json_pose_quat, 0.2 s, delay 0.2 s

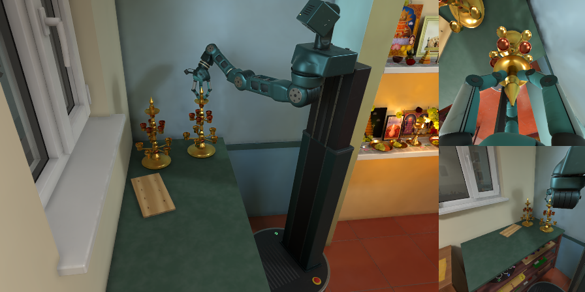R 288 -563 364, 0 0 -100, -98 -18 0, 22, tips 0 -19 153, 17 10 152, -16 9 153. Base. Camera 947 925 1019, -40 -76 -51, -89 45 3
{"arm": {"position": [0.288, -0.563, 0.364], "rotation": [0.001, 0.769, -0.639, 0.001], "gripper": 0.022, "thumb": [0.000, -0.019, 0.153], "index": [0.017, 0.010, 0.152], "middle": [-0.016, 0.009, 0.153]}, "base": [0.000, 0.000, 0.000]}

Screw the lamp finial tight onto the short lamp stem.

{"arm": {"position": [0.287, -0.563, 0.364], "rotation": [0.001, 0.490, -0.872, -0.001], "gripper": 0.005, "thumb": [0.000, -0.013, 0.150], "index": [0.010, 0.007, 0.149], "middle": [-0.009, 0.005, 0.149]}}
